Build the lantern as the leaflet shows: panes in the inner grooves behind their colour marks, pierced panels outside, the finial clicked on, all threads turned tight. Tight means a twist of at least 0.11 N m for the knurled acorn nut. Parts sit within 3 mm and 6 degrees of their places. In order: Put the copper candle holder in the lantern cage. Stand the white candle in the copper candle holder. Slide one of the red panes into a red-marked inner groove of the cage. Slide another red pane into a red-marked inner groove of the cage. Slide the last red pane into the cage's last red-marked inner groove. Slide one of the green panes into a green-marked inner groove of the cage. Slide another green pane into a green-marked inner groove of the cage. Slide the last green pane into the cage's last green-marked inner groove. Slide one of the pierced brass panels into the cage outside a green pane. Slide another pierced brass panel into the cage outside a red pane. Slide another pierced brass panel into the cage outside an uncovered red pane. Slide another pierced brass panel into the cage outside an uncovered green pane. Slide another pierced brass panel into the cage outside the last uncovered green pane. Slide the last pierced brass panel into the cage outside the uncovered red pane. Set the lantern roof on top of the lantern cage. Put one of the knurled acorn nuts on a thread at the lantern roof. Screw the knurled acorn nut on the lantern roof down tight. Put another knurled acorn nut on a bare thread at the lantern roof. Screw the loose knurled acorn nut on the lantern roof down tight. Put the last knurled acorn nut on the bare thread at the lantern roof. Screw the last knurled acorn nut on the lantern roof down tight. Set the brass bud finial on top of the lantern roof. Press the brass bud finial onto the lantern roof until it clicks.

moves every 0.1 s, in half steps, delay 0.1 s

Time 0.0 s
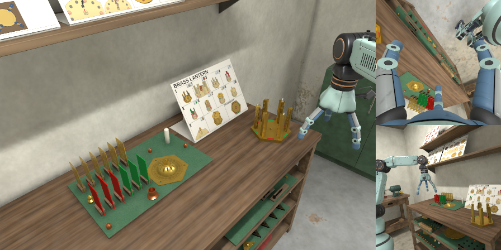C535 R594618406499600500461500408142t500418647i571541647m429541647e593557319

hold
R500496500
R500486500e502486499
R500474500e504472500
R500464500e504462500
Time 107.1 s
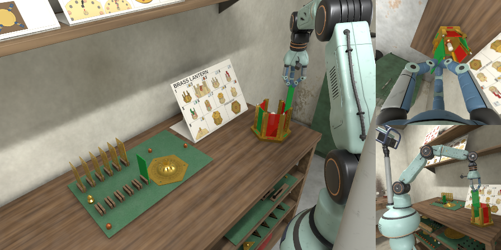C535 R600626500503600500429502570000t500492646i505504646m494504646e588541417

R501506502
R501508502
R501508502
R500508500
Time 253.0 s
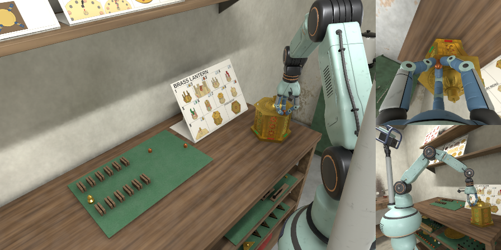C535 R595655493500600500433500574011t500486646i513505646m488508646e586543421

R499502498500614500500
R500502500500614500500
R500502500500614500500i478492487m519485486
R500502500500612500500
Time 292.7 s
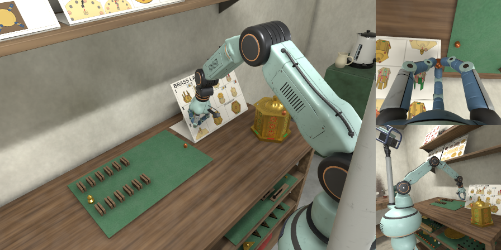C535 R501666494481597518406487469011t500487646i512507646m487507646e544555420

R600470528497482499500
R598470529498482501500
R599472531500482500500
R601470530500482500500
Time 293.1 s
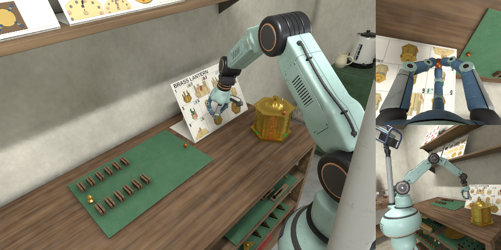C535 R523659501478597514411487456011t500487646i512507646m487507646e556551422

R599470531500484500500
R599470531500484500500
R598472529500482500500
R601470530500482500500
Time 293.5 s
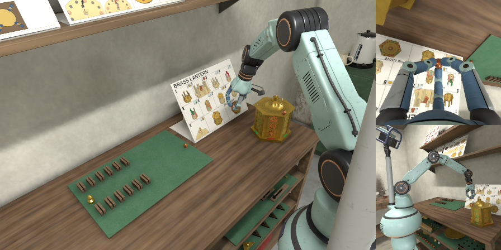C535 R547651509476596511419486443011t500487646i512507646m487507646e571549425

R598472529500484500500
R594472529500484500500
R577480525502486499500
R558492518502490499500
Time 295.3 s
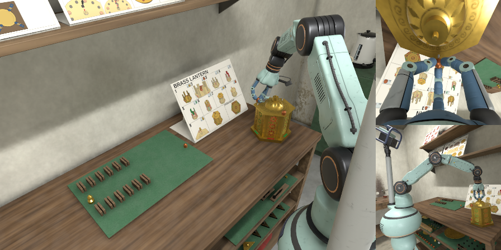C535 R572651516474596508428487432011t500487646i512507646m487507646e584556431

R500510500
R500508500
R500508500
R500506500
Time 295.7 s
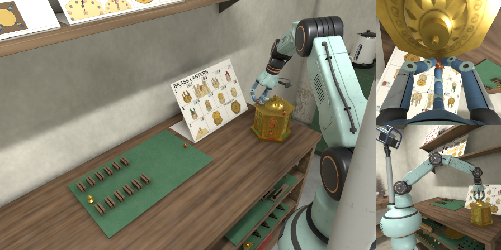C535 R572652516474596508428486432011t500487646i512507646m487507646e584556431

R500508500
R500508500i486490491m516492491
R498506501
R498500501
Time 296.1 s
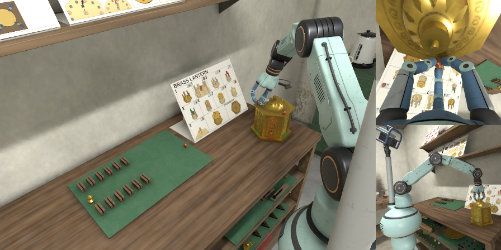C535 R572654516474596508428487432011t500487646i512507646m488508646e584557432

hold
hold
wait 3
Rt500508496i489494494m510494495
Rt500502499i497498499m502499499
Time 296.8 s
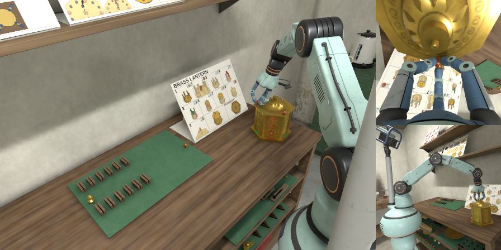C535 R572654516474596508428487432013t500486647i513507647m487508646e584557432

Rt500499500i501501500m499501500
Rt500497500i503502500m497502500
Rt500496500i504502500m496502500
Rm497502500
Rt500497500m499501500
Ri501501500m499500500
R500500500500498500500
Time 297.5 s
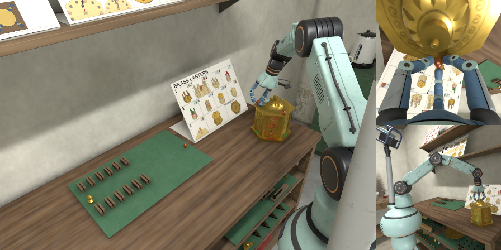C535 R572654516474596508428487432022t500482647i517509647m484510646e584557432

R500500500500492496500
R498500501502484490500i500501500
R496500500501478488500m499500501
R497500499501474487500
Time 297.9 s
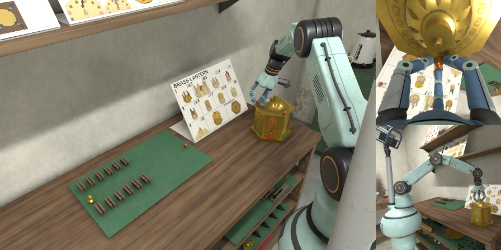C535 R572654516477597507432489427023t500480647i517509647m483510646e583557432

R498502501501472487500
R498502501500472485500
R496500502500472485500
R496500502500472485500
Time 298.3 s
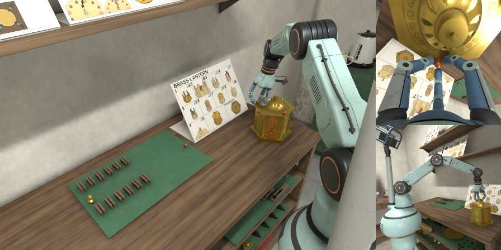C535 R571654516486599504448496415024t500480647i517510647m482510647e580559433

R498500501498470486500
R498500501496472486500
R498502501498478490500
R498502501499484492500t500505500i495497500m505497500
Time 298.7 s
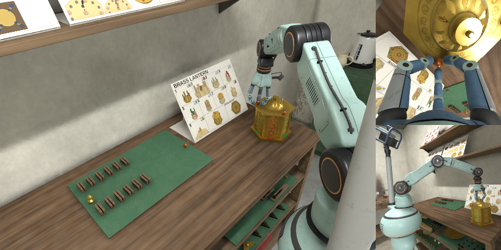C535 R571654516496600501467499406024t500480647i517510647m482510647e577561434

hold
R500500500499498498500t500505500i495497500m505497500
R500502500t500505500i499500499m506497499
Rt500501500i497499499m502499499
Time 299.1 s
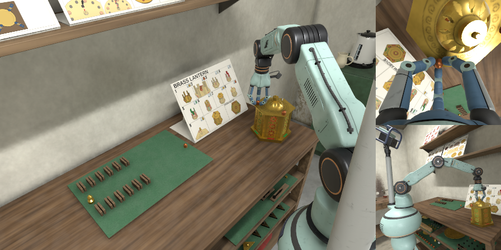C535 R571654516500600500474500403015t500485647i514508647m487507647e576562434

Rt500507496i489493494m510494494
Rt500513492i481488489m517490489
Rt500512493i483490490m515491490
Rm515492491
R500498500500514500500
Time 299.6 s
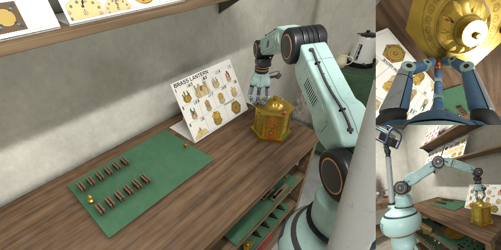C535 R571655516500600500474500403012t500486646i513507647m488506646e576562434

R500498500500558500500
R500500500502596499500
R500500500502612499500t500513493i482490489m516491490
R500498500501616502500t500515493i480489488m518489489
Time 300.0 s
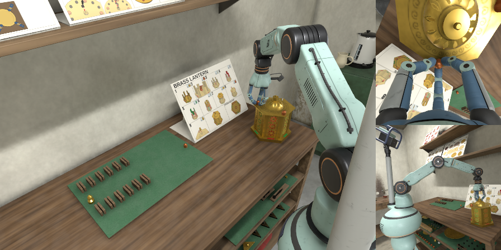C535 R571655516500600500439500421012t500486646i513507647m489507646e576562434

R500498500501616502500t500517491i478488486m520488487
R500498500500614500500
R500498500500614500500
R500498500500616500500
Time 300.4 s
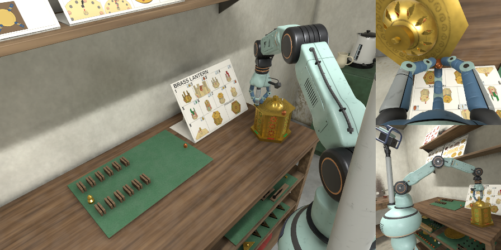C535 R571655516500600500400500507011t500486646i513507646m489506646e576562434

R500498500502616499500
R500498500502614499500
R500498500500616500500
R500498500500614500500
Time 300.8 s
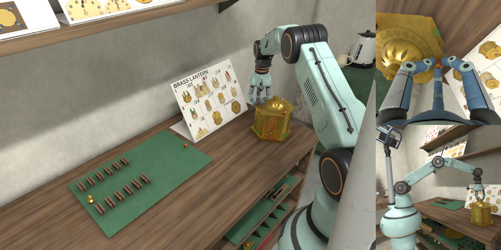C535 R571655516500600501433500574011t500486646i513507646m489506646e576562434

R500498500500614500500
R500498500503614501500
R500498500503616501500
R500498500500616500500
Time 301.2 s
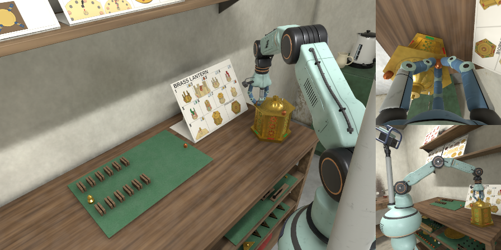C535 R572655516500600500512500599011t500486646i512507646m488506646e576562434

R500498500500614500500
R500498500502616499500
R497498499502616499500
R498498501500614500500
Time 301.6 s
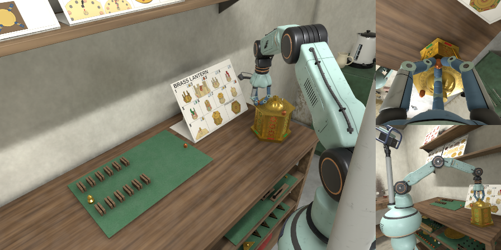C535 R571655516500600500584500554011t500486646i512507646m488506646e576562434

R500498500501614502500
R500498500502614499500
R498498501500616500500
R498498501500616500500
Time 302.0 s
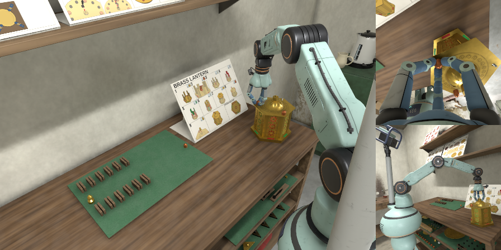C535 R571655516500600500596500471011t500486646i512507646m488506646e576562434

R500498500502614499500
R500498500502600499500t500511495i486491492m514492492
R500498500500556500500t500503499i496498499m503498499
R501498502500504500500t500499500i501501500m499501500
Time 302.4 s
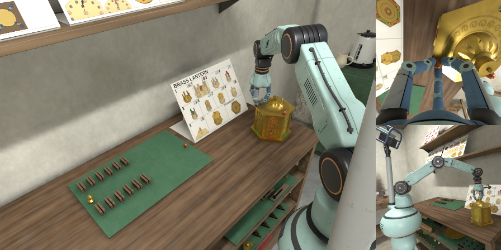C535 R571655516500600500543500410011t500486646i513507647m488506646e576562434

R501498502500446500500t500497500i503502500m497502500
R500500500500404500500t500496499i503502499m497502499
R500500500500386500500i503501499
R500500500500384500500
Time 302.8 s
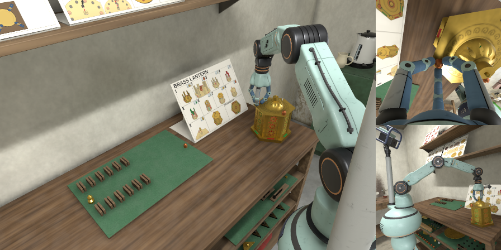C535 R571654516500600500576500435019t500482646i516510647m485508647e576562434

R500500500498384501500t500499500m498501500
R500500500498386501500
R500500500500386500500
R499500498500388500500
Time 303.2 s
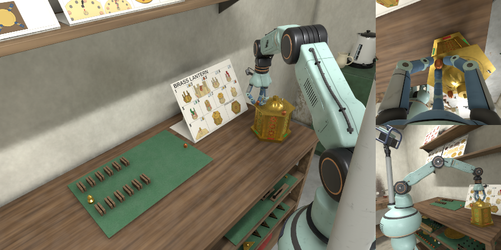C535 R571654516500600500600500507022t500481646i517510646m483509646e576562434

R500500500500386500500t500499500
R500500500500384500500t500499501
R500500500497386499500
R500500500497388499500
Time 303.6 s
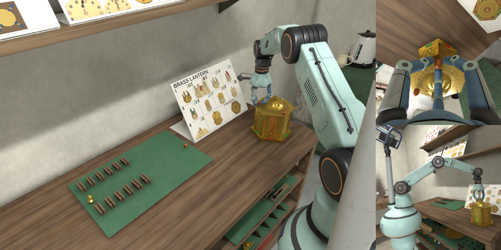C535 R571654516500600500559500581023t500480646i517510646m483510646e576562434

R500500500500386500500
R500500500500386500500
R500500500500386500500
R500500500498386501500
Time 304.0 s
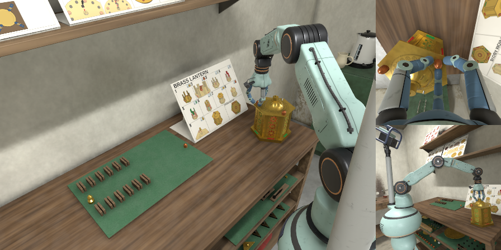C535 R571654516500600500477500597023t500480647i517510646m483510646e576562434

R500500500498386501500
R500500500500386500500
R500500500500386500500
R500500500499384498500
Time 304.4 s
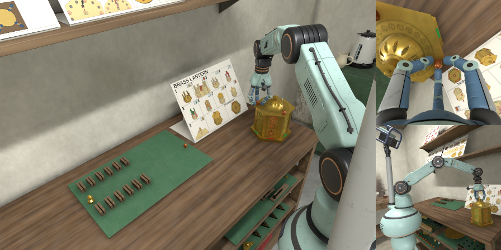C535 R571654516500600500411500546023t500480647i517510646m483510646e576562434

R500500500499386498500
R500500500500386500500
R500500500500386500500
R500500500500386500500t500505500i496498500m504498500
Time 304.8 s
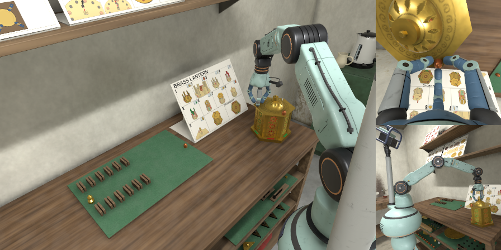C535 R571654516500600500408500460023t500480647i517510646m483510646e576562434

R500500500500386500500
R500500500500400500500t500506500i496498500m504498500
R500500500500444500500t500506500i496497500m504498500
R500500500500484500500t500500499i501500500m504498500
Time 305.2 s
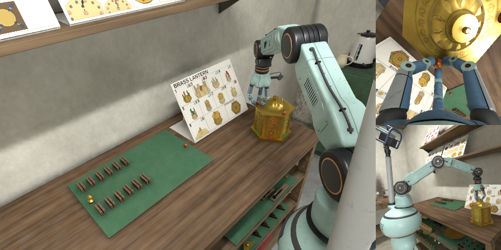C535 R571654516500600501467500406016t500484647i514509647m486508647e576562434

Rt500505497i495496497m506497497
Rt500512494i486491492m513493492
R500500500500500500500t500516493i482489489m517490489
Rt500513494i485491491m514492491
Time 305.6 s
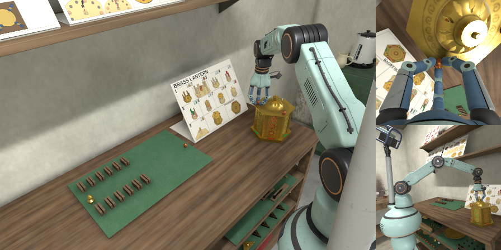C535 R571655516500600501474500404012t500486647i513508646m488507646e576562434

R500498500500514500500i485491491m515492491
R500498500500558500500i484491491
R500498500500598500500t500513493i484490490m515491490
R500498500500612500500t500514492i482489489m517490489
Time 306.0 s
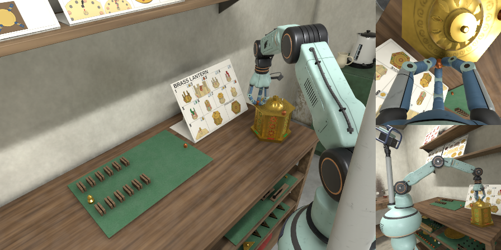C535 R571655516500600500447500415012t500487647i513508646m488507646e576562434

R500498500500612500500t500516491i480488487m519489487
R500498500500616500500t500517491m520489487
R500498500502616499500i479488487
R500498500502614499500i479488486
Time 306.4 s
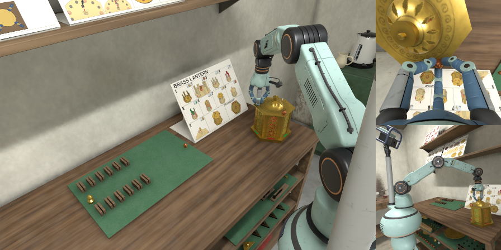C535 R571655516500600500401500486011t500487646i513508646m488507646e576562434

R500498500501614502500
R500498500501616502500
R500498500500614500500
R500498500500614500500
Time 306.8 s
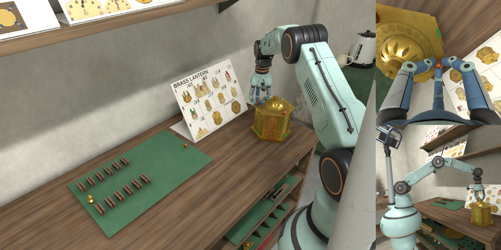C535 R572655516500600500425500566011t500487646i513508646m488507646e576562434

R500498500502614499500
R500498500502616499500
R500498500500616500500
R500498500501614502500
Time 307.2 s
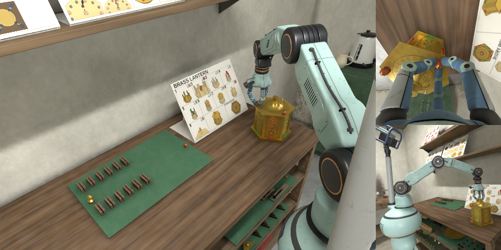C535 R571655516501600500502500600011t500487646i512508646m488507646e576562434

R500498500503616501500
R500498500502614499500
R500498500500614500500
R500498500500616500500
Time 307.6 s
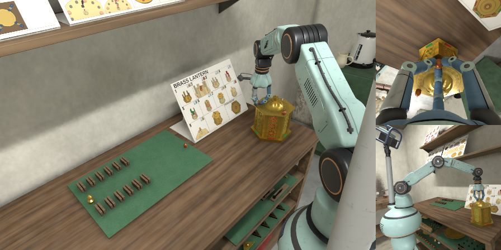C535 R571655516500600500578500563011t500487646i512508646m488507646e576562434

R502498499500614500500
R500498500502614499500
R500498500502614499500
R500498500500614500500
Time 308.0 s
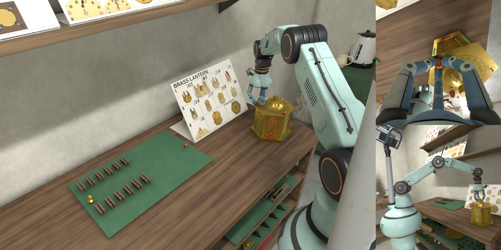C535 R571655516500600500598500481011t500487646i512508646m488507646e576562434

R500498500500614500500
R500498500502616499500
R500498500502600499500t500511495i486492492m513492492
R502498499500556500500t500503499i497498499m503498499
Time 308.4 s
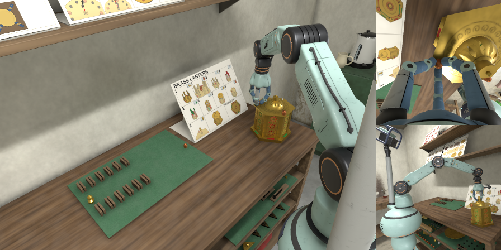C535 R571655516500600500550500413011t500487646i512508646m488507646e576562434

R502498499500502500500t500498500i501501500m499501500
R500498500499444498500t500497500i503502500m497502500
R500498500499404498500t500496499i504502499m497502499
R500500500498388501500i503501500
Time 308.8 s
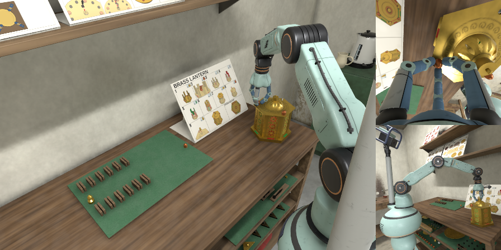C535 R571654516500600500561500421017t500484647i514510646m485508646e576562434

R500500500498384501500t500497500i501500500
R500500500500386500500i501500500
R500500500500384500500i501500500
R500500500500386500500m499501501
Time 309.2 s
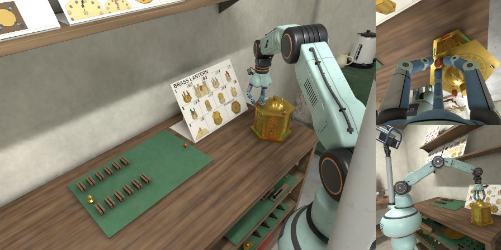C535 R571654516500600500600500495022t500481647i517510646m484509646e576562434

R500500500500386500500
R500500500498386501500
R500500500497384499500
R500500500500386500500
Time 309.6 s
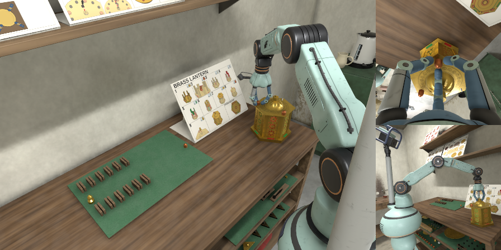C535 R571654516500600500568500573023t500480647i517510646m483510647e576562434

R500500500500386500500
R500500500500384500500
R500500500498384501500
R500500500498386501500
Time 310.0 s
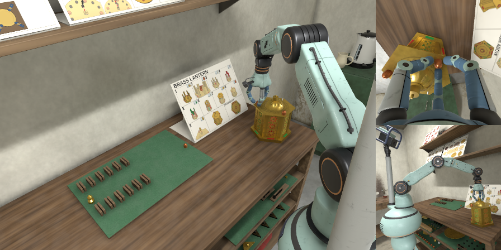C535 R571654516500600500488500599023t500480647i517510646m483510647e576561434

R500500500500386500500
R500500500500388500500
R500500500499384498500
R500500500499384498500
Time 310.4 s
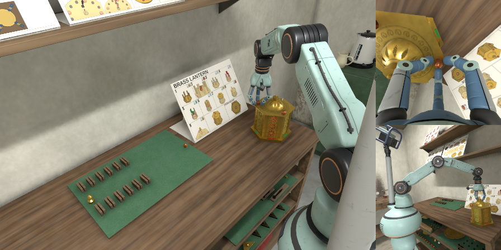C535 R571654516500600500417500555023t500480647i517510646m483510647e576562434

R500500500500386500500
R500500500500386500500
R500500500500386500500
R500500500500384500500
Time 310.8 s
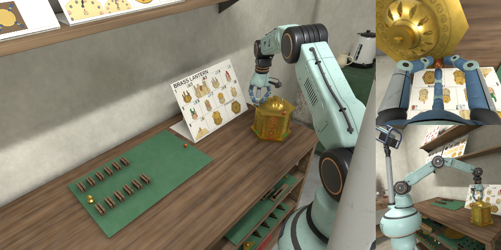C535 R571654516500600500404500472023t500480647i517510646m483510647e576562434

R500500500500384500500t500505500i497498501m504497500
R500500500499384498500
R500500500499400498500t500505500i496498500m505497500
R500500500500444500500t500505500i495497500m505497500
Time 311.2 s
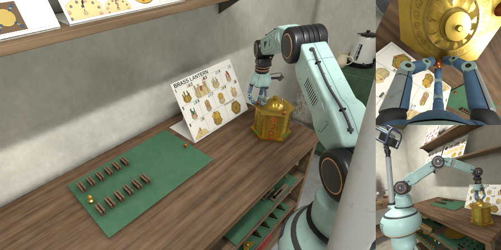C535 R571654516500600500459500409017t500484647i515509647m486508647e576562434

R500500500500484500500t500500499i495497500m501500500
Rt500505498i495496497m507497497
R500502500500500500500t500511494i487492492m515493491
Rt500514493i485491490m518491489
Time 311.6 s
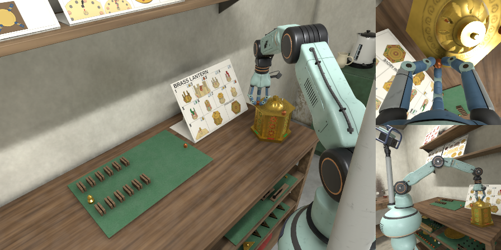C535 R571654516500600500474500404014t500485647i513508647m486506647e576562434

R500500500m517492490
R500498500500514500500t500512494
R500498500500558500500
R500498500500598500500
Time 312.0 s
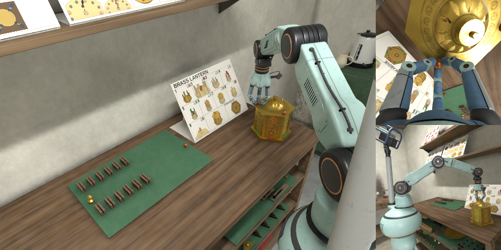C535 R571655516500600500464500407012t500486646i513507647m487506647e576562434

R500498500500612500500t500513494i483492490m517490490
R500498500500614500500t500515493i480491488m518488488
R500498500502614499500t500516491i478490486m520487486
R500498500502614499500m520486486
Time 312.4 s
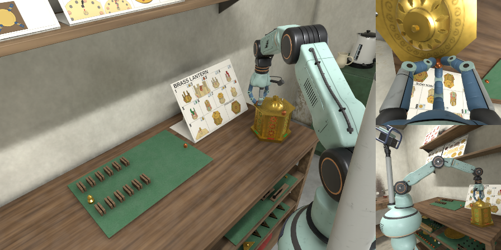C535 R571655516500600500407500464012t500487646i513506647m489507646e576562434

R500498500501614502500t500516491
R500498500501616502500m519486486
R500498500500616500500
R500498500500616500500i477491485
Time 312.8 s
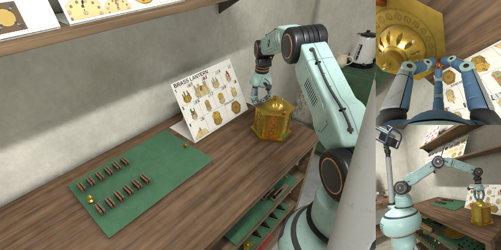C535 R571655516500600500413500548011t500487646i513506646m489507646e576562434

R500498500502614499500
R500498500502614499500
R500498500500616500500
R500498500501616502500
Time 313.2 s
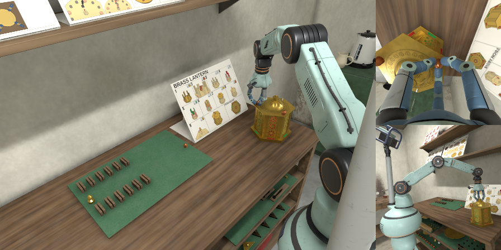C535 R571655516500600500481500598011t500486646i513507646m488507646e576562434

R500498500502614499500
R500498500502614499500
R500498500500614500500
R500498500501614502500
